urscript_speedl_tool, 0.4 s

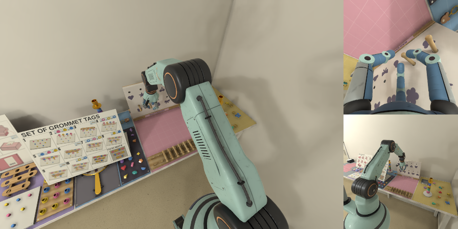R -133 591 630, -11 97 21, -69 -22 68, 28, tips 0 -23 146, 19 10 146, -19 11 146. Base. Head -25 47. Camera 1562, 0 73 68, 100 0 0

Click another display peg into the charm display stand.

speedl(in_tool([0.106, -0.207, 0.021, 0.22, 0.14, -0.60]), a=5)
rq_move(203)
set_thumb([0.000, 0.000, 0.000])
set_index([0.000, 0.000, 0.000])
set_middle([0.000, 0.000, 0.000])
set_base([0.000, 0.000, 0.000])
set_head([0.00, 0.00])
